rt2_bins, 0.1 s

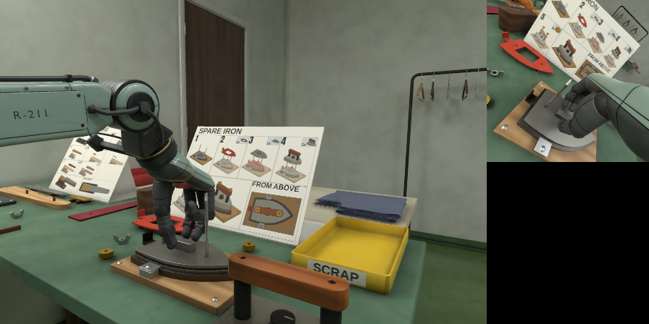R 612 -104 907, 0 1 -100, 99 -12 0, 30, tips 20 32 149, 31 81 150, 8 81 150, -13 48 80. Base. Camera 165 -450 1108, 89 44 -12, 44 -90 0

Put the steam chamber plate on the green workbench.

0 128 128 127 127 127 128 206 128 128 128 128 127 128 128 127 128 128 128 128 128 128 128
